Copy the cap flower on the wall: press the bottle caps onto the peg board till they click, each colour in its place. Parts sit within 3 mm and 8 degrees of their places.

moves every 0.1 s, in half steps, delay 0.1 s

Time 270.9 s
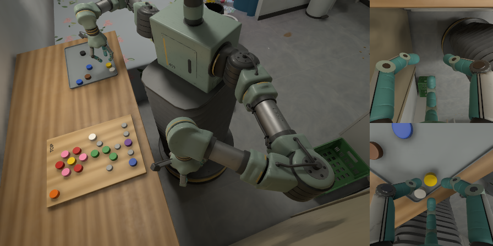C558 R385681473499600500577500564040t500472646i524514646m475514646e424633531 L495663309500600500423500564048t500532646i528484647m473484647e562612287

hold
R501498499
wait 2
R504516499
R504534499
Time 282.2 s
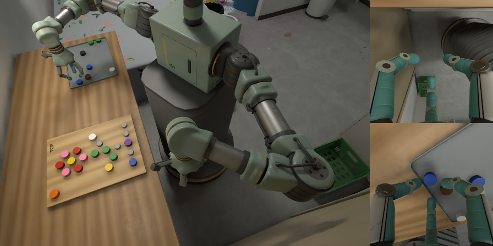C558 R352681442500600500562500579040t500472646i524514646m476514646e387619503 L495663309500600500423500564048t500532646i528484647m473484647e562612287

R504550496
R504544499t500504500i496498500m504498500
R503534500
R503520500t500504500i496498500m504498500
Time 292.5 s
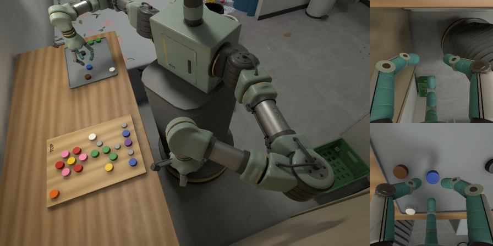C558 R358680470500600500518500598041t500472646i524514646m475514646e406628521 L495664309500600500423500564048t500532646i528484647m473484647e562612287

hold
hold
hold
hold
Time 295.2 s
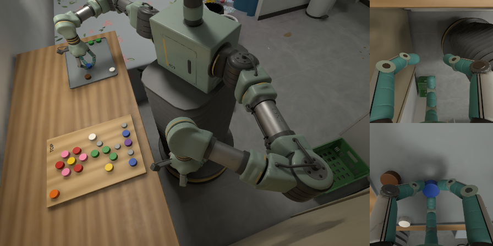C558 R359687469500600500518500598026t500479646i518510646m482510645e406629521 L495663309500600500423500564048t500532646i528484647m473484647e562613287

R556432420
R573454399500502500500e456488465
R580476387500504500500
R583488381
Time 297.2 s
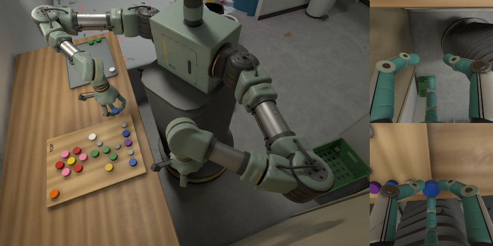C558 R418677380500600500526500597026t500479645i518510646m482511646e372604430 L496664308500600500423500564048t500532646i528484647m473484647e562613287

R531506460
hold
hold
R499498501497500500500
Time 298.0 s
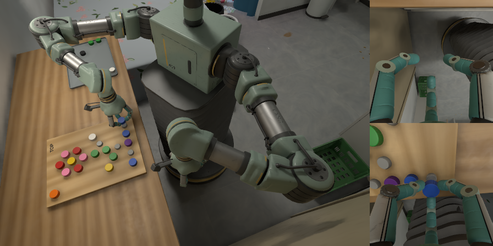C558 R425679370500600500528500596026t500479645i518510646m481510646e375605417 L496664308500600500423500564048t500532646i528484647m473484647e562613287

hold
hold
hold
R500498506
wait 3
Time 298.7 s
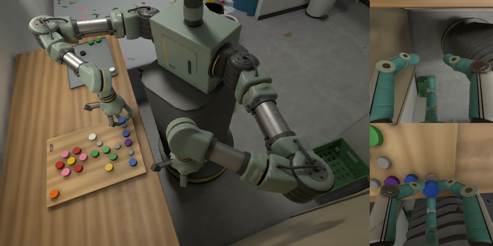C558 R425679371500600500527500596026t500479645i518510646m481510646e375605418 L496664308500600500423500564048t500532646i528484647m473484647e562613287

hold
R499514501
R497528500
R499538501
R499538501
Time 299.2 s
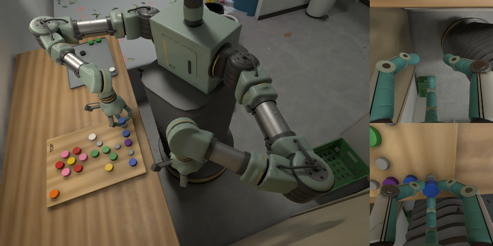C558 R425681371500600500527500596026t500479645i518510646m481510646e375607417 L496664308500600500423500564048t500532646i528484647m473484647e562613287

R501532501
R501526501
R501518501500500500500
R500512503
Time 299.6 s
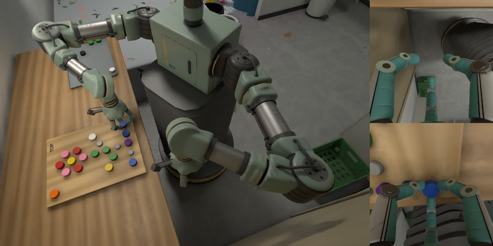C558 R425687371500600500527500596026t500479645i518510646m481510646e375611417 L496664308500600500423500564048t500532646i528484647m473484647e562613287

R500506503
hold
hold
R500504503t500512494i484491491m517491491
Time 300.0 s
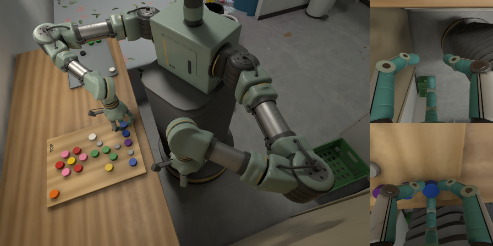C558 R425688371500600500527500596026t500479645i517510646m481510646e375611416 L496663308500600500423500564048t500532646i528484647m473484647e562613287

R500508503t500524487i470483479m531483479
R500514503t500535476i459476461m542476461
R500518503t500535476i459476461m542476461
R500522503
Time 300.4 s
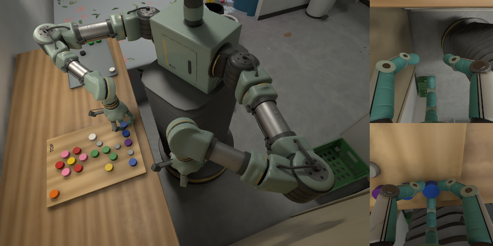C558 R425689371500600500527500596024t500480645i517510645m483510645e375612416 L496663308500600500423500564048t500532646i528484647m473484647e562613287

R500526503
Ri459476461
hold
hold
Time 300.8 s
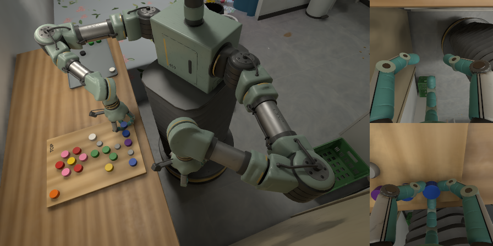C558 R425689370499600500528501596023t500481644i517510644m483511644e375613416 L496663309499600500423500564048t500532646i528484647m473484647e562613287

R498516504t500526485i466480474m533480475
R498510504t500510496i487492494m513492494
R498506504t500499500i500500501m500500501
R498502504t500498500i501501500m499501500
R498498504t500497500i502501500m498501500
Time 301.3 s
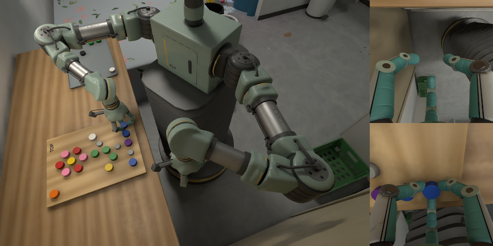C558 R425689370500600500527500596027t500479644i518511645m481512645e375612416 L496664308500600500423500564048t500532646i528484647m473484647e562613287

R500492503t500501500i499500500m501500500
R500472506t500499500i501501500m500501500
R495452510
R478436535500498500500i501500500m501500499
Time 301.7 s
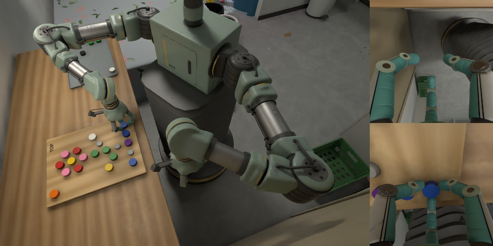C558 R424686371500600500528500596030t500477645i519512645m480513645e374610417 L496664308500600500423500564048t500532646i528484647m473484647e562613287

R456432564500494500500i503501500m499500500
R435448594500488500500t500498501i504501501m497501501
R421468612500484500500t500496501i504502501m496501501
R417486622500482500500t500496502m496501502
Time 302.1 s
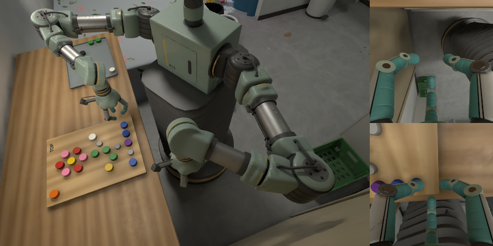C558 R415677383500600500523500597034t500475645i522513646m478513645e371604435 L496663308500600500423500564048t500532646i528484647m473484647e562613287

R417494625500482500500t500497501i502501501m497501501
R420496625500482500500t500498501i502501501e510506683
R421498626500482500500e525514682
R421498626501482501500
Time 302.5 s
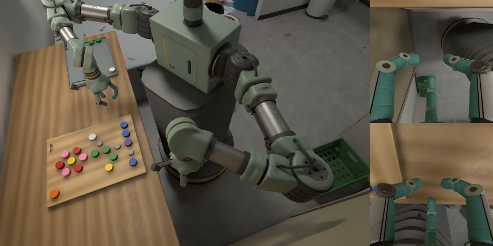C558 R402677403500600499512501599040t500472646i524514647m476514646e371605466 L496663309500600500423500564048t500532646i528484647m473484647e562613287

R422498628501482501500
R422498628501482501500
R427498629501482499500
R429498629503480500500
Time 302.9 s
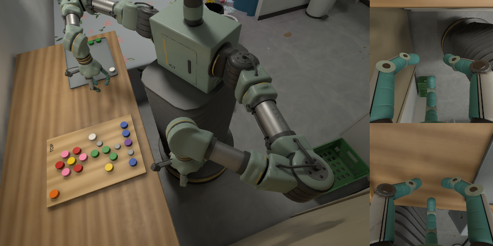C558 R389677424500600499503501600040t500472646i524514647m475514646e381613494 L496663309500600500423500564048t500532646i528484647m473484647e562613287

R431498631501480501500
R431498631501480501500
R432498632501482501500e585562585
R435496635501482501500e583546573
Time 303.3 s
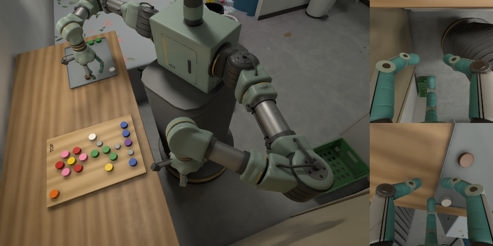C558 R377677445500600499492501600040t500472646i524514647m475514646e396625513 L496663309500600500423500564048t500532646i528484647m473484647e562613287

R436496637501482501500e577532562
R438496638501482501500e571518552
R438496638501480501500e559502543
R440496638501480501500e554494537
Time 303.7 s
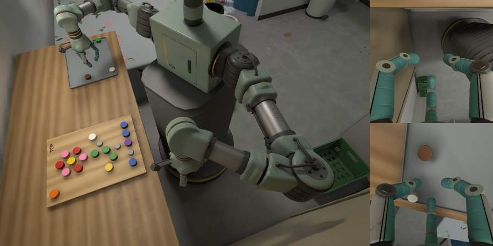C558 R367677468500600499482501598040t500472646i524514647m475514646e409630523 L495663309500600500423500564048t500532646i528484647m473484647e562612287

R443496638501480501500e546488531
R446494638501482501500e536482524
R450496640501482501500e528484518
R453498640501482501500
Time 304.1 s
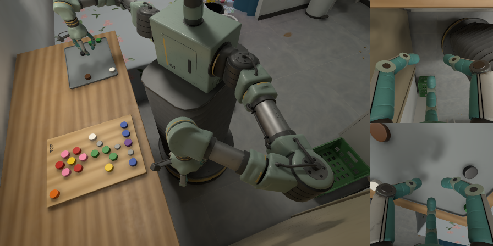C558 R358677490501600499472501596040t500472646i524514647m475514646e416628528 L495663309500600500423500564048t500532646i528484647m473484647e562613287

R453498640501480501500
R457502639501480501500e504482504
R460504633503480503500
R471514609501484501500
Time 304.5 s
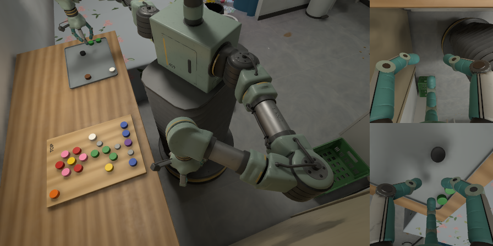C558 R350677513500600499461501592040t500472646i524514647m475514646e418625529 L495663309500600500423500564048t500532646i528484647m473484647e562613287

R480520581501488501500
R489516546
R495508521501496501500
hold
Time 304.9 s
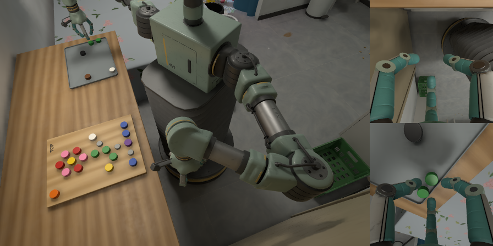C558 R347680524500600499457501590040t500472646i524514647m475514646e417624529 L495663309500600500423500564048t500532646i528484647m473484647e562613287

hold
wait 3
R504496499
R506496497
hold
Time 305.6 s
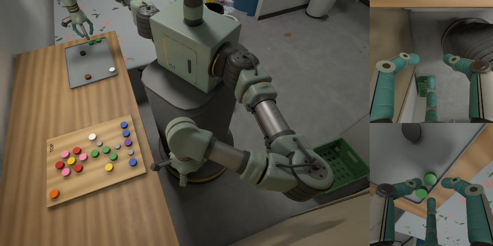C558 R347681524500600500456500590040t500472646i524514647m475514646e417624529 L495663309500600500423500564048t500532646i528484647m473484647e562613287

hold
hold
R504516502
R504534502
R504548502e500528497
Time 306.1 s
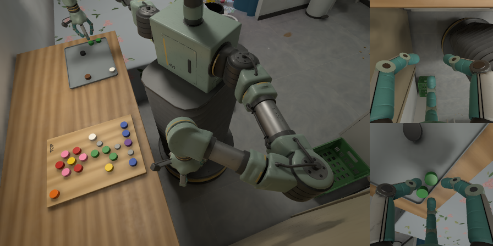C558 R347682524500600500456500590040t500472646i524514647m475514646e418625529 L495663309500600500423500564048t500532646i528484647m473484647e562613287

R504550502t500504500i496498500m503498500e500528497
R503540500i496497500m504498500e496526496
R501528501t500505500i496497500
R503516500t500505500i496497500m504498500
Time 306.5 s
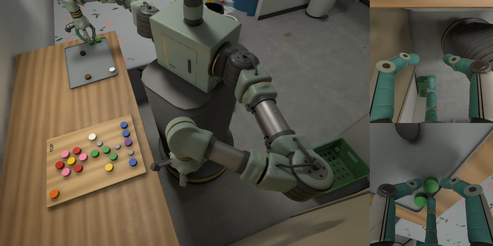C558 R348689524500600500456500590036t500475646i522513647m477513646e418629528 L495663309500600500423500564048t500532646i528484647m473484647e562613287

Rt500504500i496498500m504498500
R503500500t500503500m504498500
Rt500502499i495497498m504498498
R501496501t500506497i490494495m509495496
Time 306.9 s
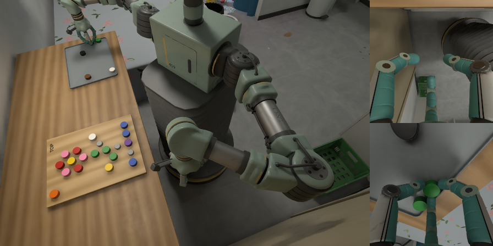C558 R348691524500600500456500590028t500479647i519511647m480511647e418630528 L496663309500600500423500564048t500532646i528484647m473484647e562613287

R503492500t500510495i486492492m513492493
R503472500i487493493
R504450493
R512428469m513494494
R522420436e505476506
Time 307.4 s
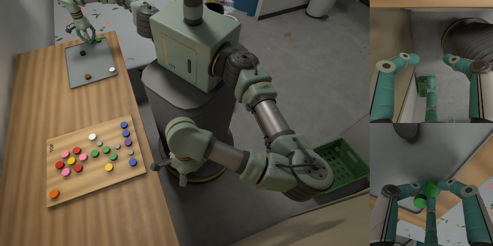C558 R348687523500600500456500590026t500480646i518510646m481510646e418627529 L495663309500600500423500564048t500532646i528484647m473484647e562613287

R531432402500502500500e503488503
R541454380
R544476366
R547490360500502500500e482510490
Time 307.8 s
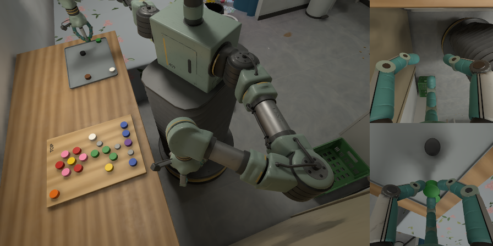C558 R352677508500600500457500590026t500480646i518510646m481511646e419625529 L496663309500600500423500564048t500532646i528484647m473484647e562612287

R548496359e469512482
R548496359500504500500e461516476
R547496360e454514472
R546496359
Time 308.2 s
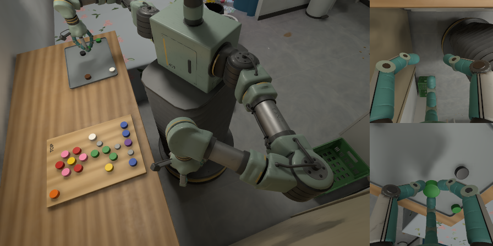C558 R360677485499600501458499591026t500480646i518510646m481511646e414628526 L495663309500600500423500564048t500532646i528484647m473484647e562612287

R547498360499502499500
R548498359499502499500
R548498359e419482437
R548496359497504500500e415474427
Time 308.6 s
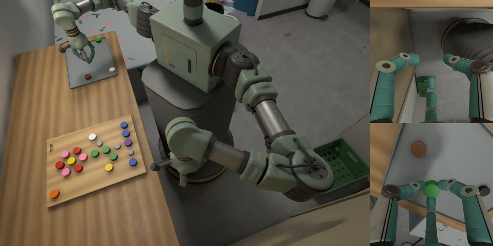C558 R366677464500600501459499591026t500480646i518510646m481510646e406627521 L495663309500600500423500564048t500532646i528484647m473484647e562612287

R547496360
R547496360
R547496360
R547498360500504500500
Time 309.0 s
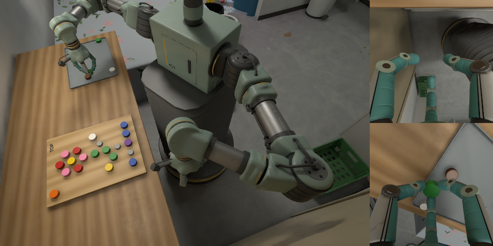C558 R374677438499600500460499592026t500480646i518510646m481510646e388619504 L495663309500600500423500564048t500532646i528484647m473484647e562613287

R547498360e419436362
R547498360499504499500
R547496360
R547496360497504500500
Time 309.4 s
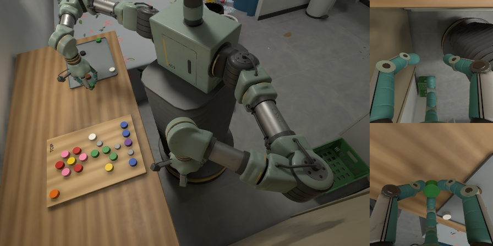C558 R380677418500600501462499592026t500480646i518510646m481510646e378611487 L495663309500600500423500564048t500532646i528484647m473484647e562613287

R548498359
R547498357
R547498357499502499500
R546498359
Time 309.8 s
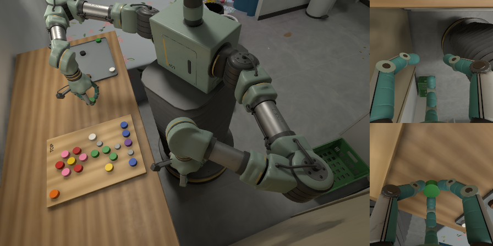C558 R388677391500600501463499593026t500480646i518510646m481510646e370605455 L496663309500600500423500564048t500532646i528484647m473484647e562613287

R547498360499502499500
R547498360499502501500i489493495m513493493
R547498363499504501500
R544502368
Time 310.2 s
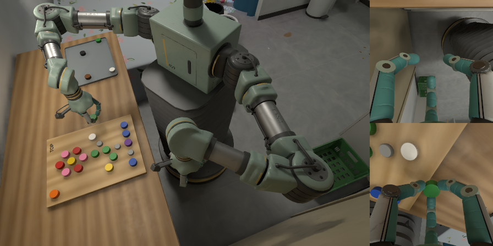C558 R395677368500600501464499593026t500480646i518510646m481510646e372605429 L496663309500600500423500564048t500532646i528484647m473484647e562613287

R536504389
R528508416
R516506452
R508502479
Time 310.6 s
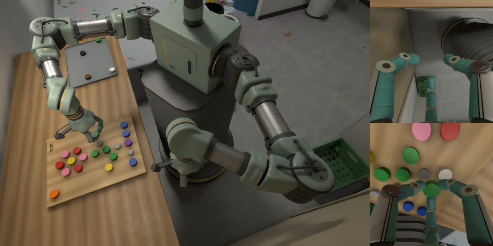C558 R401678350500600501465499594026t500480646i519510646m482510645e376606413 L496664308500600500423500564048t500532646i528484647m473484647e562613287

hold
hold
hold
hold
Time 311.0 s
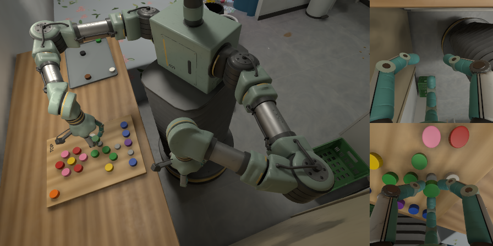C558 R402678348500600500465500594026t500480646i519510646m482510645e377607413 L496663308500600500423500564048t500532646i528484647m473484647e562613287

hold
hold
R498498504
hold
R498498504i487494494m512494494
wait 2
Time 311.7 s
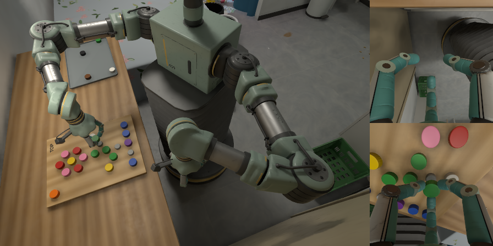C558 R401678348500600500465500594026t500480646i518510646m482510645e377607413 L496664308500600500423500564048t500532646i528484647m473484647e562613287

R501514501
R501528501
R501538501
R501538501
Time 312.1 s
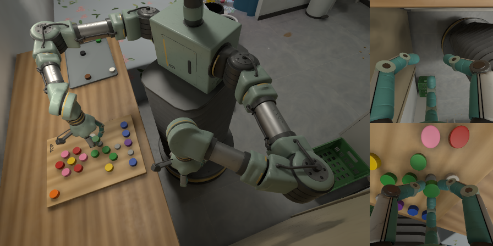C558 R402681348500600500465499594026t500480646i518510646m482510645e376609412 L496664308500600500423500564048t500532646i528484647m473484647e562613287

R501532501
R501528501
R501518501
R500512503
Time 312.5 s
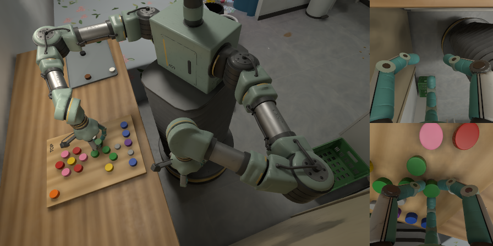C558 R402686348500600500465500594026t500480646i518510646m482510645e376612412 L496664308500600500423500564048t500532646i528484647m473484647e562613287

hold
hold
hold
R500504503t500518491i476487485m524487485
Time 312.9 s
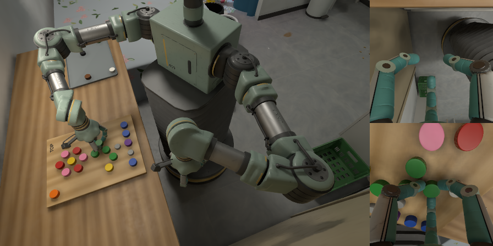C558 R402688348500600500465500594026t500480645i518510646m482510645e376613412 L496664308500600500423500564048t500532646i528484647m473484647e562613287

R500510503t500530481i463479469m537479470
R500514503t500535475i458476459m542476460
R500518503i458476460
R500524503t500534477
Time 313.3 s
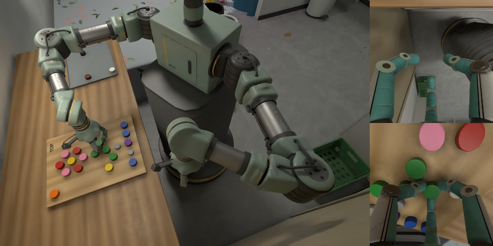C558 R402689348500600500465500594023t500482644i517510645m483510644e376613412 L496663309500600500423500564048t500532646i528484647m473484647e562613287

R500528506
R500530506t500533477m541476462
hold
hold
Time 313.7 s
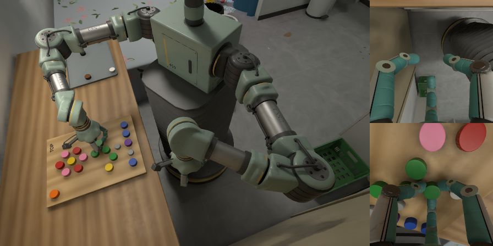C558 R402689348499600499466500594023t500482644i517510644m483511644e376614411 L496663309499600500423500564048t500532646i528484647m473484647e562613287

hold
R500518506t500518490i475486484m524486485
R500510506t500500501i499500500m501500500
R500506506t500499500i501500500m499500500
R500502506t500498500i502501500m499501500
R500498506t500497500i502501500m498501500
